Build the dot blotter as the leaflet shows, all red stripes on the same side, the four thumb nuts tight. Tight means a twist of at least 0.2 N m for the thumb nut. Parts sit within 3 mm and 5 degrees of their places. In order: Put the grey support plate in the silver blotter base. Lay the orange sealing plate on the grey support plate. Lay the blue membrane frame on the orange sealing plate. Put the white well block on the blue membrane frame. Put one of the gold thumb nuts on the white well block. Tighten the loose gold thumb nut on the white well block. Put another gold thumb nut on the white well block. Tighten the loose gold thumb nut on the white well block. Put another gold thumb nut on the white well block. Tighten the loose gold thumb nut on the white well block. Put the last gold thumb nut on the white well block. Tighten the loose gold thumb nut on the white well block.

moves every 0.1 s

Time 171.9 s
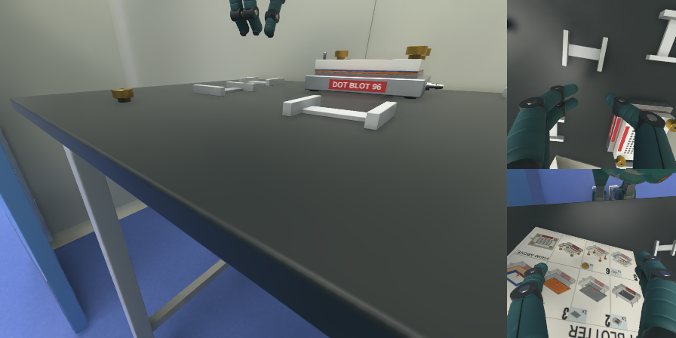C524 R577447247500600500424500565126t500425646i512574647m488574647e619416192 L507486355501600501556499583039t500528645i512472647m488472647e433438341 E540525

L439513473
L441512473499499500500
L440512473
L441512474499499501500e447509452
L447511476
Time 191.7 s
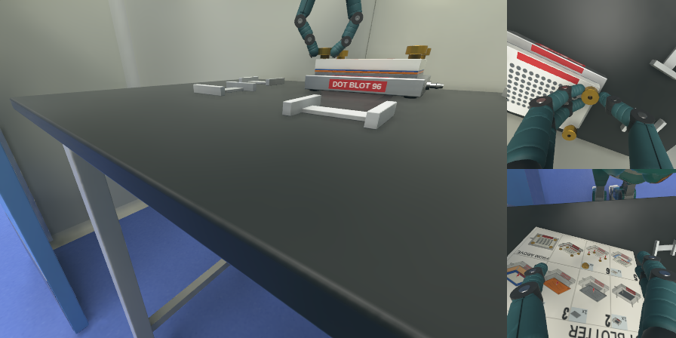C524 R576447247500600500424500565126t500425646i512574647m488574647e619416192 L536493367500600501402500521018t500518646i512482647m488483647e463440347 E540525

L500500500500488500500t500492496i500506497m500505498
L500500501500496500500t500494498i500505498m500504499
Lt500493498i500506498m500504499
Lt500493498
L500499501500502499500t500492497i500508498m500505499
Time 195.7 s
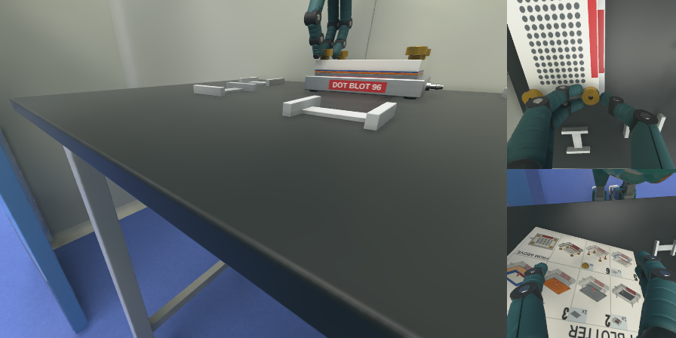C524 R577447246500600500424500565126t500425646i512574647m488574647e619416192 L536493366501600500439501421025t500522646i512479647m488482646e464447349 E540525

L500500498500443500500m500497501
L501500498500444500500t500501500
L501500499500444500500
L501500500500444500500e501495499
L501500500500444499500m500499500
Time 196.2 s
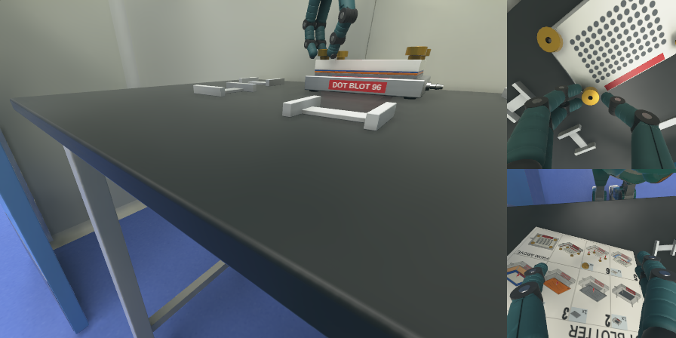C524 R576447247500600500424500565126t500425646i512574647m488574647e619416192 L536494365500600500538500407028t500523646i512478647m488479647e464447348 E540525

L502500500500443499500
L502501500500443500500
L502500500500444500500
L501499501500444499500
L501500501500444499500e500495499
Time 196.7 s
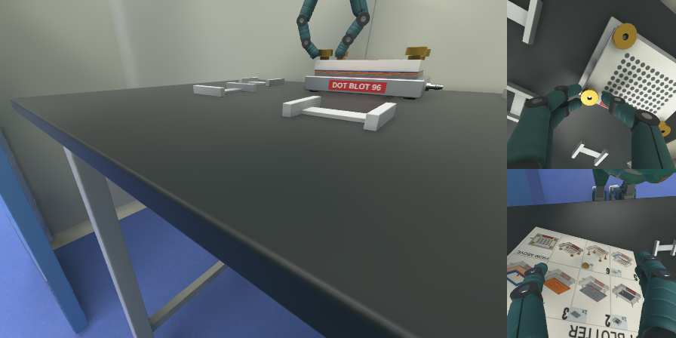C524 R576447247500600500424500565126t500425646i512574647m488574647e619416192 L537494365500600500597500477028t500523646i512478647m488478647e465446348 E540525

L500500501500443500500
L500500502500444500500
L500500502500443500500
L500500501500443500500
L500500501500444499500e498495499
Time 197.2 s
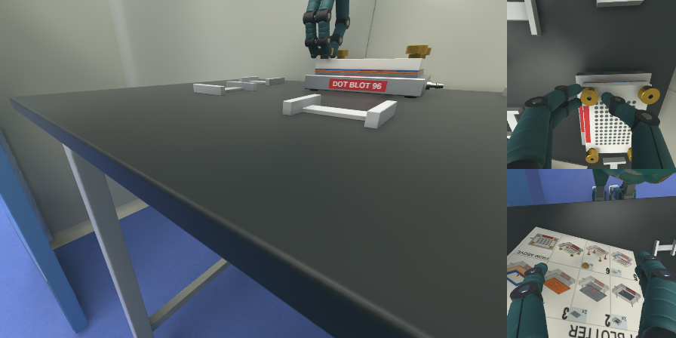C524 R576447247500600500424500565126t500425646i512574647m488574647e619416192 L537493366500600500560500580028t500523646i512478647m488478647e465444348 E540525

L500500501500445499500
L499499501500443500500
L498500501499444500500
L498500501500444500500
L499501500500444500500
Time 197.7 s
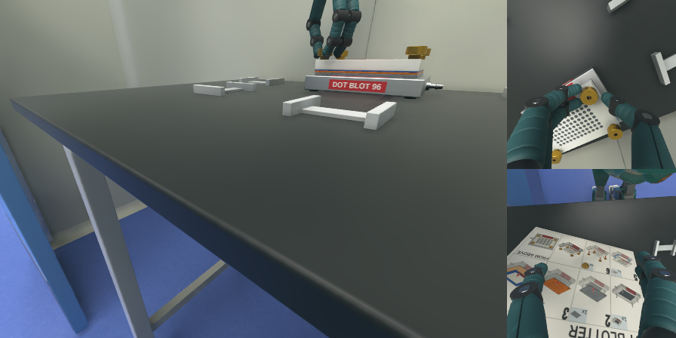C524 R576447247500600500424500565126t500425646i512574647m488574647e619416192 L536493367501600500460500592028t500523646i512478647m488478647e464443348 E540525

L499500499500444500500t500495500i500505500m500504500e498493498
L499500500500444499500i500506500m500505500
L499499500500447499500t500495500i500506500m500505500
L499500499500459500500t500495500i500506500m500505500
L499500500500474500500t500497499i500503499m500501499
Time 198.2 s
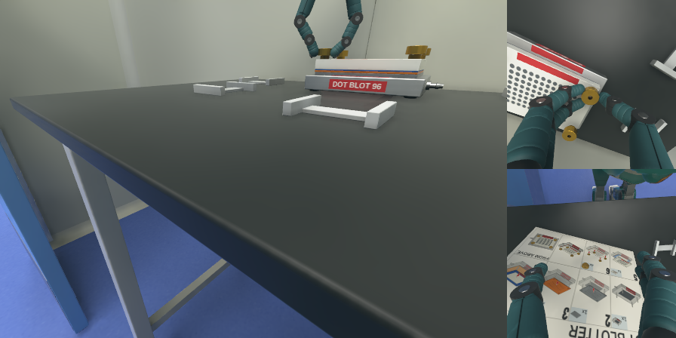C524 R577447247500600500424500565126t500425646i512574647m488574647e619416192 L536493367501600500404501526019t500518646i512482647m488483647e463440347 E540525

L500500501500488500500t500494497i500506497m500503498
L500500501500496500500t500493497i500507497m500504498
Lt500492497
L500500501t500492497i500508497m500505499
L500500501500502500500t500488495i500511496m500507498
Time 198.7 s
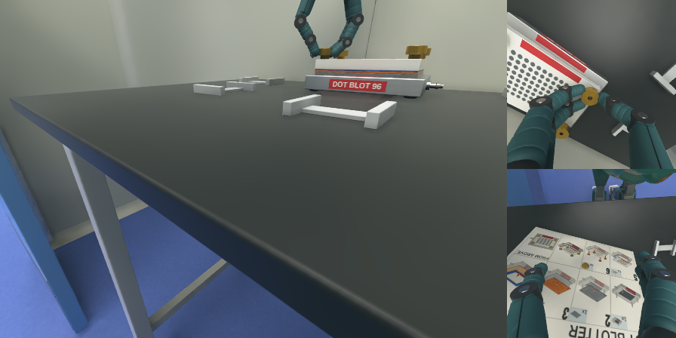C524 R576447247500600500424500565126t500425646i512574647m488574647e619416192 L536493366500600500400500510016t500517645i512483647m488485646e463440347 E540525

L500500501500510500500t500479490i500518492m500514494
L500500501500521500500t500474486i500523490m500518492
L501499501500538500500t500474486
L502499501500552500500t500474486i500524490m500518492
L502499501500559500500t500477488i500522491m500516493e502500500
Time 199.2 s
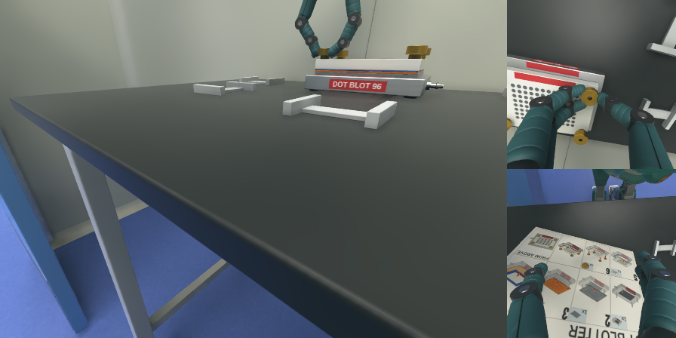C524 R576447247500600500424500565126t500425646i512574647m488574647e619416192 L536493367501600500413501550013t500515644i512484646m488487645e463442347 E540525

L502499501500560500500t500474486i500524489m500518492
L502499500501560500500
L502499500501561500500
L502499499500560500500
L501499499500559501500
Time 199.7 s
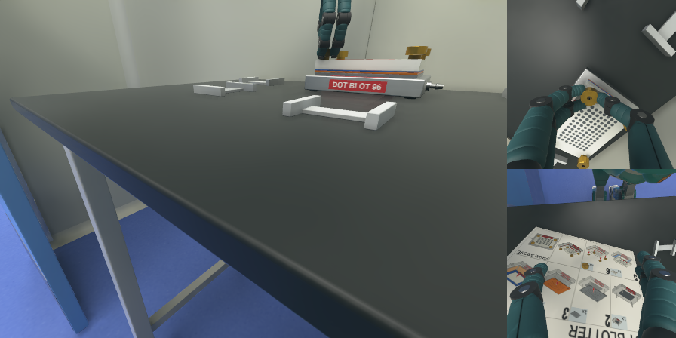C524 R576447247500600500424500565126t500425646i512574647m488574647e619416192 L537494367501600499518500598013t500515644i512484646m488486645e464443348 E540525

L501499499501560500500
L501499499501560500500e500500500
L500499499500560500500
L500499499500560500500
L499499499500560500500
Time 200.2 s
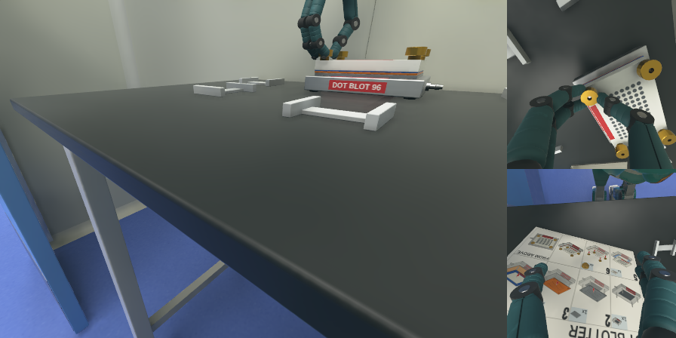C524 R576447246500600500424500565126t500425646i512574647m488574647e619416192 L537494366500600499593500537013t500515644i512484646m488486645e465445348 E540525

L499499499500559500500
L499499499500559500500e500499500
L499499500501557500500
L499499500501545500500t500477488i500522491m500517493
L499499500500531500500t500481491i500518493m500513495
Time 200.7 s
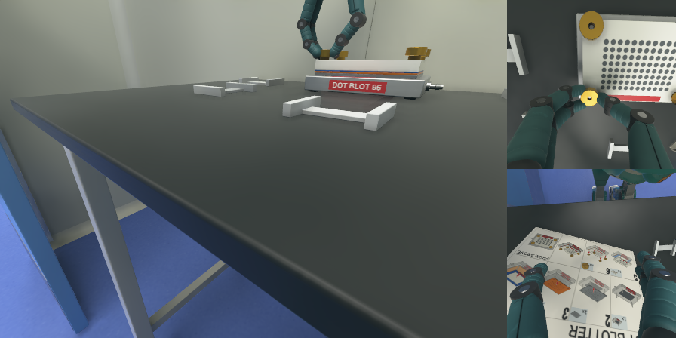C524 R577447246500600500424500565126t500425646i512574647m488574647e619416192 L537494365500600500577500437013t500515644i512484646m488486645e464446348 E540525

L499499501500525500500t500478489i500521491m500515493
L499499501500524500500t500476488i500523490m500517493
L499499501500524500500t500474486i500524489m500518492
L499499501500522500500
L499499501500517500500
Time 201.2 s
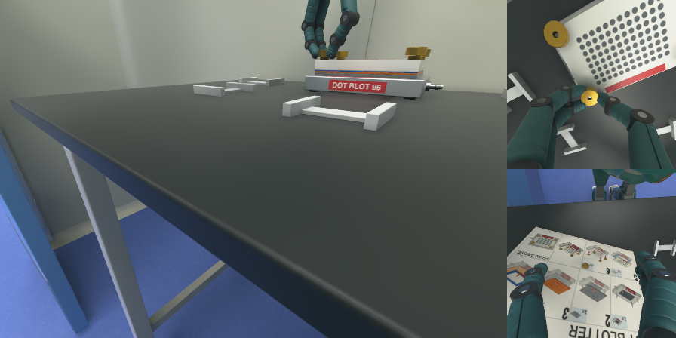C524 R576447247500600500424500565126t500425646i512574647m488574647e619416192 L536494365500600500537500407013t500515645i512484646m488487645e464447349 E540525

L500499501500512500500
L500500500500499500500
hold
hold
hold
hold
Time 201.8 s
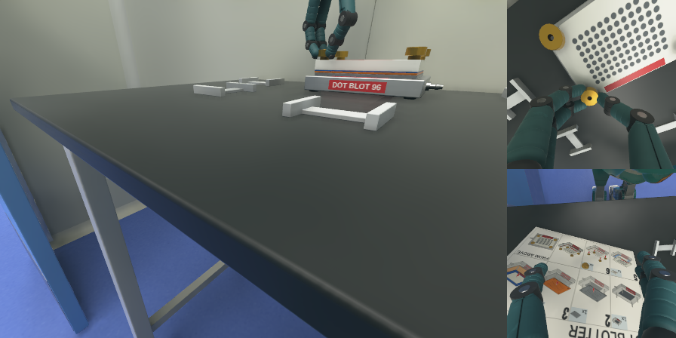C524 R576447247500600500424500565126t500425646i512574647m488574647e619416192 L536494365500600500534500406013t500515644i512484646m488487645e464447349 E540525

L500500500500499500500t500478489i500520491m500515493
L500499500500497500500t500490496i500509497m500507498
Lt500501500i500499500m500499500
L500499500500499500500t500502500i500498500m500498500
Lt500503500i500497500m500497500
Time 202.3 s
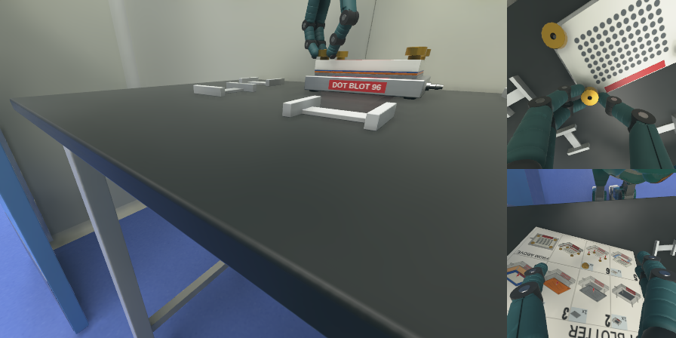C524 R576447247500600500424500565126t500425646i512574647m488574647e619416192 L536494365500600500537500407018t500518645i512481647m488485645e464447349 E540525

Lt500503500i500497500m500496500
L500498500500502500500t500511500i500490499m500488500
L500495500500504500500t500518500i500482499m500477500
L499489499t500521501i500480500m500478501
L498483498t500515500i500486500
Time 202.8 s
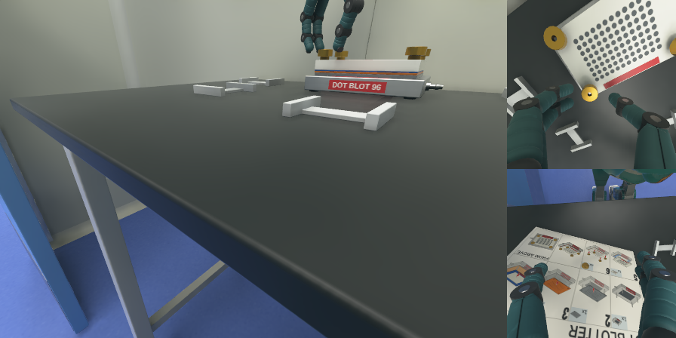C524 R576447247500600500424500565126t500425646i512574647m488574647e619416192 L536490365500600500533500406057t500537646i512463646m488463646e464446348 E540525

L496476495t500508500
L491470489
L485466481
L480466474e482482495
L477468471e478479493
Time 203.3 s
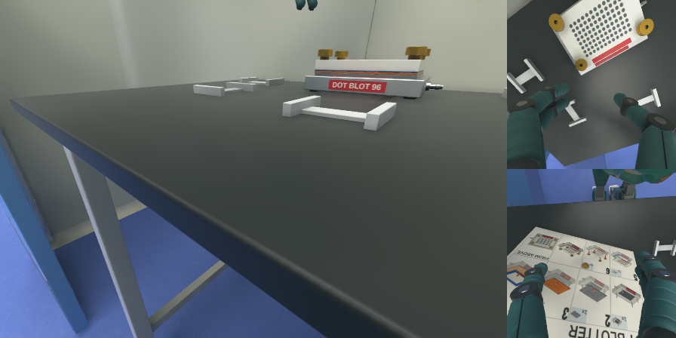C524 R576447247500600500424500565126t500425646i512574647m488574647e619416192 L530475357501600501534500406066t500542645i512459646m488459647e459439347 E540525

L478474472e480482493
L484483479
L490490487
L495496494
hold
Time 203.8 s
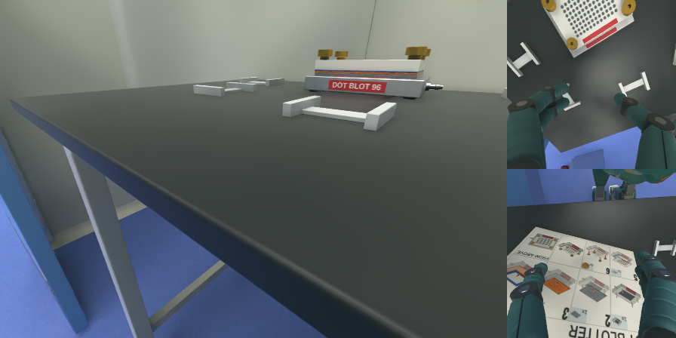C524 R576447247500600500424500565126t500425646i512574647m488574647e619416192 L522466348500600500534500406066t500542645i512459646m488459647e452434344 E540525

hold
hold
hold
hold
hold
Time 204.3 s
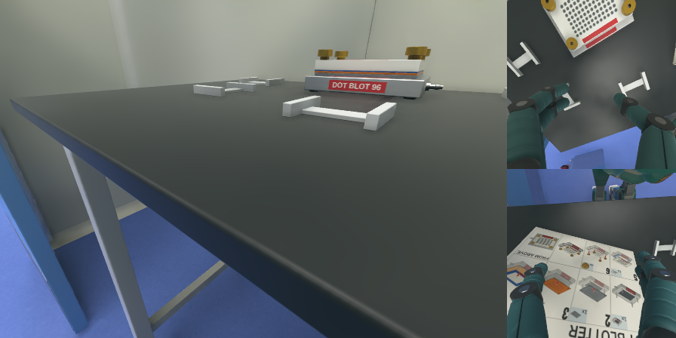C524 R576447247500600500424500565126t500425646i512574647m488574647e619416192 L522466348500600500534500406066t500542645i512459646m488459647e452434344 E540525

hold
hold
hold
hold
hold
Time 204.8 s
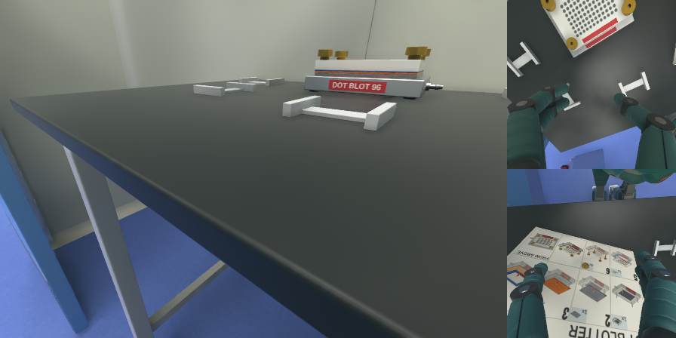C524 R576447247500600500424500565126t500425646i512574647m488574647e619416192 L522466348500600500534500406066t500542645i512459646m488459647e452434344 E540525

done
